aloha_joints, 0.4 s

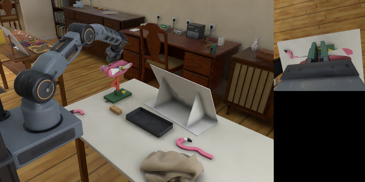R joints -16 58 56 -140 -61 -92, 646 277 1034, 1 59 -81, 100 0 2, 12. Torso joints 585. Base. Camera -228 -827 1556, 63 62 -47, 70 -71 1
[-0.277, 1.007, 0.971, -2.446, -1.069, -1.613, 0.12, 0.585, 0.000, 0.000, 0.000]

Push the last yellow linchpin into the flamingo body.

[-0.282, 0.970, 1.039, -2.437, -1.004, -1.663, 0.24, 0.585, 0.000, 0.000, 0.000]
